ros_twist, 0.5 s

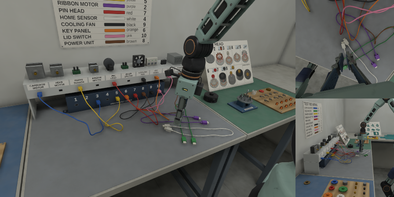R 423 -204 870, 7 3 -100, 46 -89 0, 12. Base. Camera 86 258 1263, 66 -58 -49, -63 -77 6

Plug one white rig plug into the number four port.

twist: {linear: {x: 0.009, y: 0.003, z: -0.081}, angular: {x: -0.04, y: 0.06, z: 0.00}}
gripper: {position: 0.012}
cmd_vel: {linear: {x: 0.000, y: 0.000}, angular: {z: 0.000}}
